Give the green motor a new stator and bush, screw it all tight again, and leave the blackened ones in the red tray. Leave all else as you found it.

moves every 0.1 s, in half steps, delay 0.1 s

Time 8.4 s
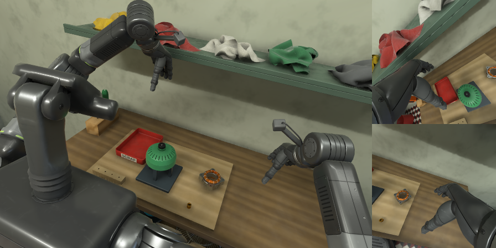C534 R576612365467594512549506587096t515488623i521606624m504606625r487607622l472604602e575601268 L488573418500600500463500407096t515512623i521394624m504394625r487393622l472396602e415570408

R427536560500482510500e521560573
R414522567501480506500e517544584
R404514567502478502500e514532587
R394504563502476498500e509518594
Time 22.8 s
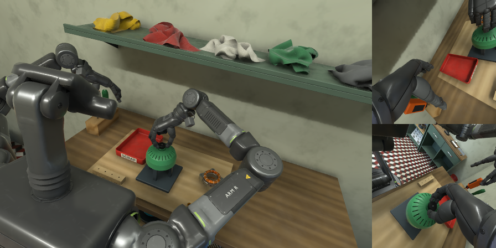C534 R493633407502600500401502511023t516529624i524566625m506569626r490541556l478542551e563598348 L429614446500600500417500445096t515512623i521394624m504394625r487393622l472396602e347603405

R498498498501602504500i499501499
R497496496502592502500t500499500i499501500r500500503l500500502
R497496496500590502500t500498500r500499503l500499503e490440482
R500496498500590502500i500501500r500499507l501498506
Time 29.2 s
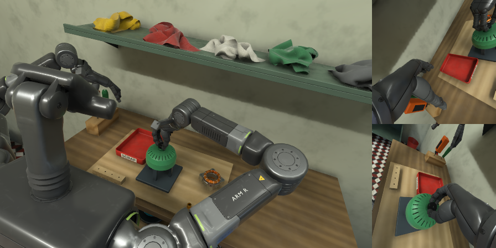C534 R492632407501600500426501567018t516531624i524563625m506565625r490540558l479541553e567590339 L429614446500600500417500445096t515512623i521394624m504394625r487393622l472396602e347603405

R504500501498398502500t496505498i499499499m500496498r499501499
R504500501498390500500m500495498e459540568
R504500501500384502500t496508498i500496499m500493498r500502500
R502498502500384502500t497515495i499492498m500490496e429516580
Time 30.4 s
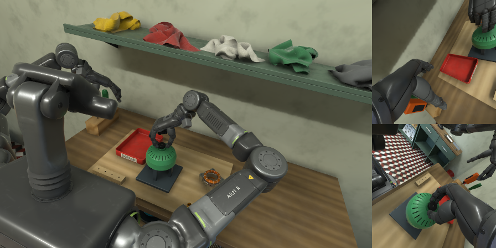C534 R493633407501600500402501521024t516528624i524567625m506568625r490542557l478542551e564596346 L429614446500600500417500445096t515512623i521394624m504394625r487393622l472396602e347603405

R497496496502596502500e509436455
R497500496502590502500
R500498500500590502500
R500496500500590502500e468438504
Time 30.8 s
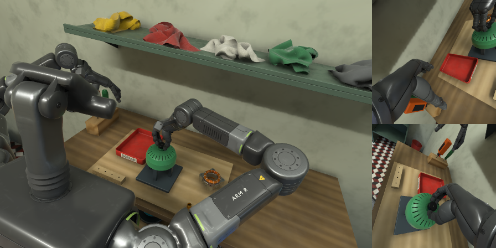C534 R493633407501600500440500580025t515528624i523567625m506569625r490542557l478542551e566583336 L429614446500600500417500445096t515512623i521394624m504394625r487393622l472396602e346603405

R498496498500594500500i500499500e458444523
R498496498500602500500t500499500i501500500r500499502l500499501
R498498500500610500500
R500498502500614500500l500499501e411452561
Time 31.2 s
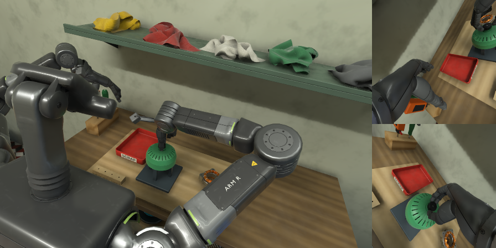C534 R492632407500600500513500599026t515527624i524567625m506569625r490541558l478541552e554570343 L429614446500600500417500445096t515512623i521394624m504394625r487393622l472396602e346603405

R500498500500616500500t500503501i500497501m500496500r500499508l501498508
R500498498500616500500t500504500i499499500m500498500l501498507e402470559
R502498498500596500500t501513497i499494499m500494498r500501503l501500503
R502498498500554500500t502522493i499490497m500490496r500500497l500501498
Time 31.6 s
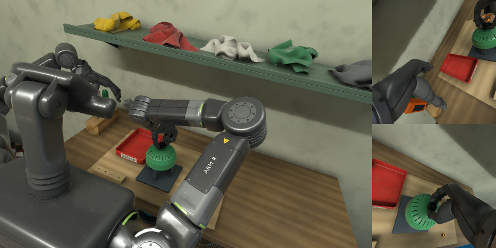C534 R492632408500600500575500566023t515528624i524566625m506566625r490540564l479539558e540564352 L428614446500600500417500445096t515512623i521394624m504394625r487393622l472396602e347603405

Rt504524492i499489497m500489496r500500497l501500497
R502498498498502500500t504524491i498489496m500489496r500500497l501500498
Rt505523492i498490497r500500497l500501498
R502498498498496500500t504520493i499491497m499492497l500500498
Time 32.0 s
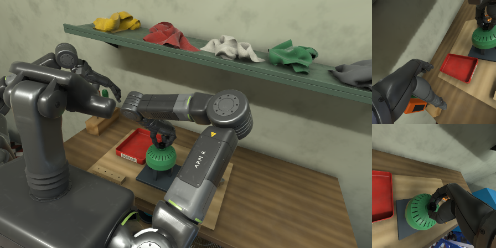C534 R492632408501600501588499547019t514530624i524564625m506564624r491540562l479539556e534563355 L429614446500600500417500445096t515512623i521394624m504394625r487393622l472396602e347603405

R502498498498460502500t504518495i499492498m499493498r500500497l500500498
R502498498498416502500t503516495i499493498m500494498l500501498e565510460
R501498496500390502500t502514496i499494498m500495498r499501498l500501498
R501498496500384500500t501512497i499494499m500496499
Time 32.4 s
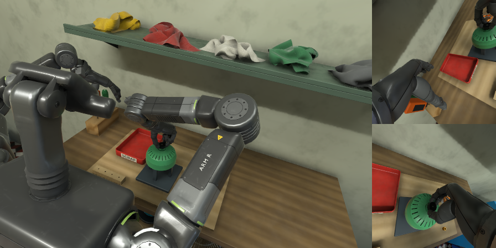C534 R492632408500600499571500570019t515529624i524564625m506564625r491540558l479540553e541564351 L428614446500600500417500445096t515512623i521394624m504394625r487393622l472396602e347603405

R499498496500388500500t500511497i499495499m500497499l500501499e590548443
R499498496500392500500t500510497r500501499l500501499
R501500496500398502500t500509498
R501500496500404502500r500501499
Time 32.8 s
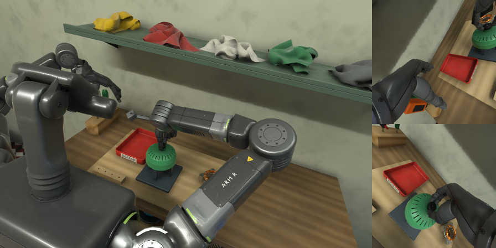C534 R492632407501600499499501600020t515529624i523565625m506564625r490541557l478542551e559573340 L429614446500600500417500445096t515512623i521394624m504394625r487393622l472396602e346603405

R501498496500410502500t500510498r500502499
R502500498500410500500
R502500498502410500500
R502500498502406500500t500508498i500495499m500497499
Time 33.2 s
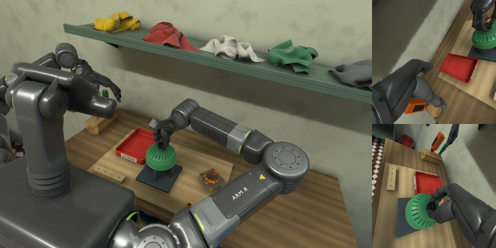C534 R493632407500600499438501578020t515529624i523565625m506564625r490543556l478542551e567585337 L429614446500600500417500445096t515512623i521394624m504394625r487393622l472396602e346603405

R502500498500400500500t500507498i500496499
R502500498500394500500t500506498m501498499
R502500498500390500500r500500501e451530571
R504500497500386500500l500500501
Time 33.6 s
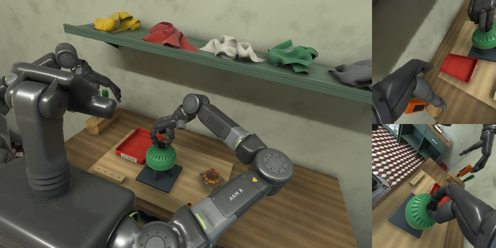C534 R493632408500600500402500519020t515529624i524565625m506565625r490543556l478542551e564597346 L429614446500600500417500445096t515512623i521394624m504394625r487393622l472396602e346603405

R502500498500382498500t500511497i499494498m500496499e422508579
R502498498502416500500t500507498i499496499m500497499
R501498496502502498500t500501500i500499500m500499500l500500499
R503500495502578498500t500499500i500501500m500501500r500500499e553492448
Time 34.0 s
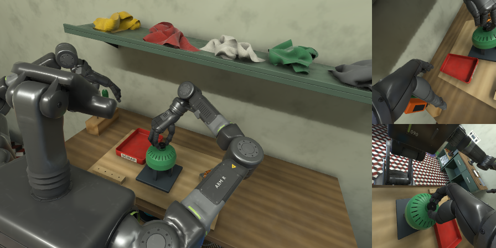C534 R493632408499600500415499448020t515529624i524565625m507565625r490543557l478542552e551599360 L428614446500600500417500445096t515512623i521394624m504394625r487393622l472396602e346603405

R503498495500612500500t500499500i500502500m500502500
R501498496500616500500t501498500i500503500m500503500
R500498498500616500500i500503500e550466426
R498498500502610500500e533436432
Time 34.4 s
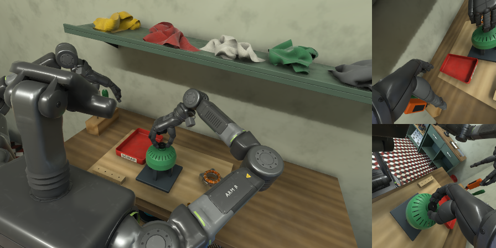C534 R493632407501600499401501511025t514527624i524567625m507568625r490543556l478542551e563597348 L429614446500600500417500445096t515512623i521394624m504394625r487393622l472396602e346603404

R498496498502600502500t500499500
R499496496502590502500i500501500r500498503l501498502
R499498496502586502500t501499500r500498506l501498505e489438478
R500498498502586500500t501499500r500498506
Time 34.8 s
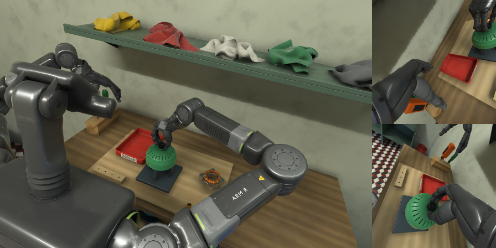C534 R493633407500600499433501574028t514526624i524569625m507569625r490542557l478541551e567585337 L429614446500600500417500445096t515512623i521394624m504394625r487393622l472396602e346603404

R498496498500588500500r500500502
R498496500500594500500m500501500r500500502l500500502
R498498500500600500500r500500502
R498498500500606500500r500499503l500500502
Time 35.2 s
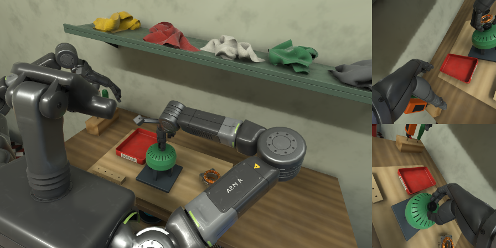C534 R493632407500600500490500599029t515525624i524569625m507569625r490541562l478540556e560573338 L429614446500600500417500445096t515512623i521394624m504394625r487393622l472396602e347603405

R500498500500614500500r500500503l501499503
R500498500500616500500t500504500i500495500m500495500
R500498500500616500500e402474559
R502498498500558500500t500501500i500499500m500499500
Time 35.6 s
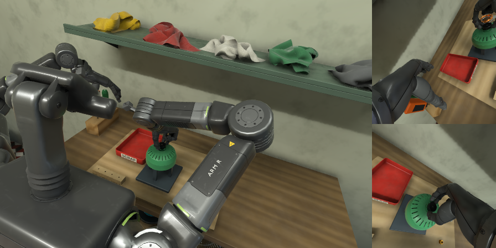C534 R492632408500600500563500578027t515526624i524568625m507568625r490540566l479539559e543564350 L429614446500600500417500445096t515512623i521394624m504394625r487393622l472396602e347603405

R501498496500470500500t501506499i499498499m499498499r500500499l500501499
R503500493498408500500t502515496i499494498m499493497r500500497l500500498
R504498491498388500500t502524492i499489497m499489496l500500497e593534444
R503498493500386500500m500490496r500500497l501500497e592544440
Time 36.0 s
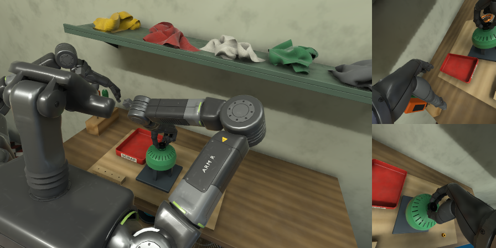C534 R492632408500600500560500580019t517530624i523564624m506565625r490541565l479539558e544565349 L428614446500600500417500445096t515512623i521394624m504394625r487393622l472396602e347603405

R503498495500388500500t498522492i498490497m500489496r499500497
R504498497500396500500t497521493l501501498
R504498497500404502500t497519493r500500497l500500498e549554470
R504498497500408502500t496516495i499492498m500491497l500500498
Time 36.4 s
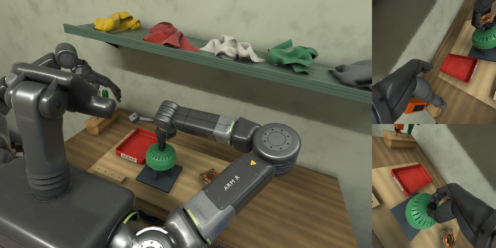C534 R492633407501600499486501599017t519532624i523563624m506565625r490540561l479539555e561575339 L429614446500600500417500445096t515512623i521394624m504394625r487393622l472396602e347603405

R504498499500412502500t496514495i499493498m500492497r500501497l500500498
R504498499500414502500t496512496i500494498m500493498l500501498
R504498499500412502500t496511497i500495499m500494498r500501498
R504498499500404502500t496510497r500501498l500501499
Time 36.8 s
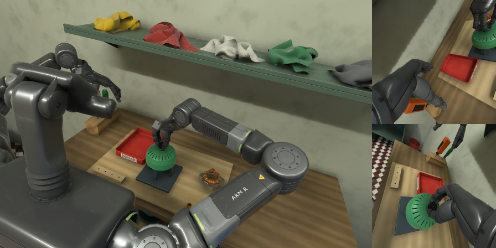C534 R492632407501600500430501572018t517531624i523563625m506565625r490541558l479540553e567586337 L429614446500600500417500445096t515512623i521394624m504394625r487393622l472396602e346603405

R504498501500396502500t496509497i499496499l500501499
R504498501498390502500t496508497m500494498r499501499l500501499
R502498502498386502500t496507498i499497499r499501499e442528577
R502498502498384502500t496508498
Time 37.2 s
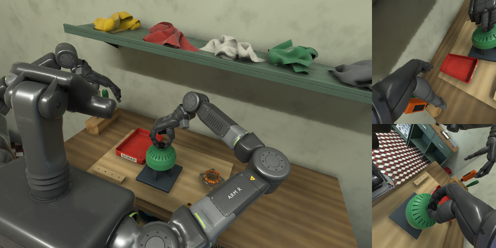C534 R493632407501600500400501507019t516531624i524563625m506566625r490542556l478541551e562597348 L429614446500600500417500445096t515512623i521394624m504394625r487393622l472396602e346603405

R502498502500394500500t497508498m500495498
R500498500500466500500t499503499i500498499m500498499e474504524
R500498498500552500500t500499500i500501500m499500500e534492466
R502498498500602502500t500499500m500501500
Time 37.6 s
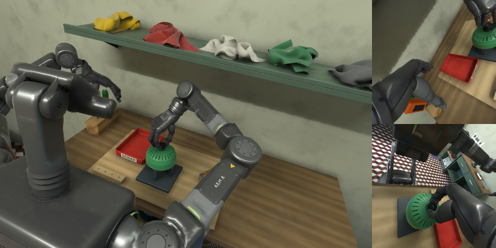C534 R493632407501600500414501449019t516530624i524563625m507566625r490543556l478541551e552599360 L428614446500600500417500445096t515512623i521394624m504394625r487393622l472396602e347603405

R500498498500614502500t500498500i500502500m500502500e566482423
R498498498500616502500t500497500i500502500m500502500
R498498498500612502500i500502500e538446429
R498496498503602504500
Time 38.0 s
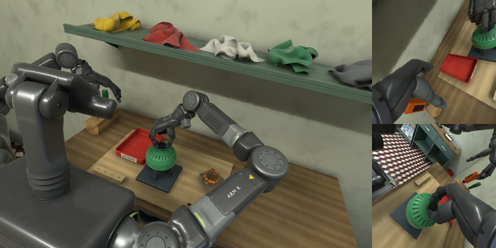C534 R493633407501600499406501533026t516527624i524567625m506569625r490543556l478541551e566592342 L429614446500600500417500445096t515512623i521394624m504394625r487393622l472396602e346603405

R497496496502592502500m500499500r500499501l500500501e504432458
R499498496500588502500t500499500i500501500r500500503l500499504
R500496498500586502500t499498500r500499504l500499503
R498496500500586502500i500501500l501498503
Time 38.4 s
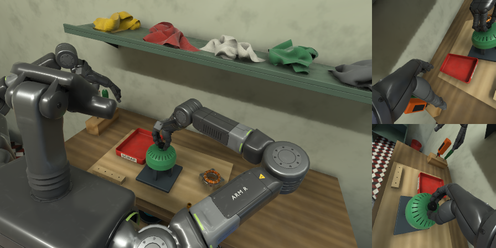C534 R493633407501600500440500580027t516527624i524568625m506569625r490542557l478541552e566582336 L429614446500600500417500445096t515512623i521394624m504394625r487393622l472396602e346603405

R498498498500590500500m500501500r500498505l501499503
R498498498500598500500r500499505l501499503
R500498500500604500500r500499505l501499503
R500498502500610500500r500500502l500500502
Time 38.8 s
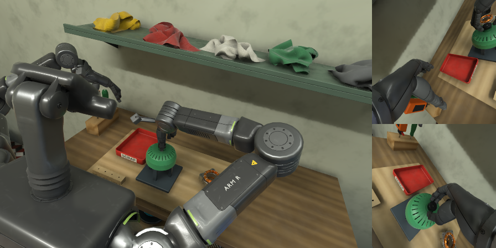C534 R492632407500600500500500600029t515525624i524569625m506569625r490540563l478539557e558570339 L429614446500600500417500445096t515512623i521394624m504394625r487393622l472396602e347603405

R500498500500614500500t500503501i500498501m500496500r500500502l500500502e402458561
R500498500500618500500i500497501m500495500
R500496498500604500500t500504500i500496500
R499498496498562500500t500506498i499496499m500497499r500500499
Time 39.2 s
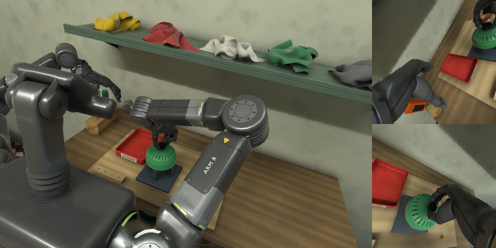C534 R492632408500600501572500570025t515527625i524567626m506566625r490540566l478539559e540562351 L429614446500600500417500445096t515512623i521394624m504394625r487393622l472396602e347603405

R501500496498522500500t502515496i499493498m500493497r500500497l501501498
Rt502517495i499492498m500491497
Rt502515496i499494498m500493497r500500497l501501497
R502498498t502517495i499494498m499493497r500500497
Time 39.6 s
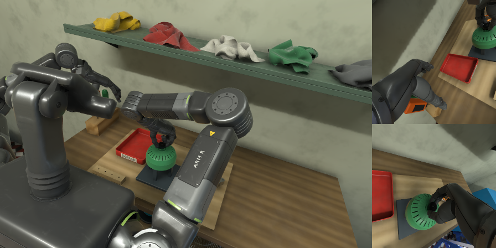C534 R492632408500600500588500547020t515529624i524564625m506565625r490540564l479540558e534562354 L429614446500600500417500445096t515512623i521394624m504394625r487393622l472396602e347603405

R502498498500468500500r500500497l500500498e520498486
R501498496500422500500t502514496i499495499m500494498r500500497l500500498
R501498496500392500500t501512497i499496499m500495498l500500498e588520449
R501498496500384500500t500511497r500501497l500501498
